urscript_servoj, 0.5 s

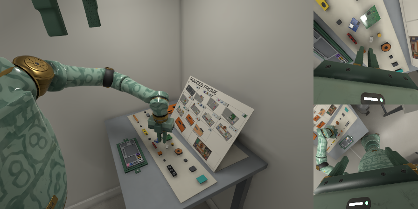R joints 148 -3 -94 63 -89 135 -159, 344 54 598, 0 0 -100, 0 -100 0, 110. L joints 51 62 -65 98 -139 94 77, 430 368 69, -1 -1 -100, 95 -32 -1, 14. Torso joints 378. Base. Camera 479 -217 603, -9 86 -50, 100 5 -8
servoj([2.5805, -0.0514, -1.6481, 1.1023, -1.5571, 2.3598, -2.7716]) # right
rq_move(0) # right
servoj([0.8919, 1.0736, -1.1365, 1.7077, -2.4290, 1.6370, 1.3443]) # left
rq_move(223) # left
set_torso([0.378])
set_base([0.000, 0.000, 0.0000])

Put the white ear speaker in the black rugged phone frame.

servoj([0.8998, 1.0287, -1.1161, 1.5943, -2.4319, 1.6361, 1.4008]) # left
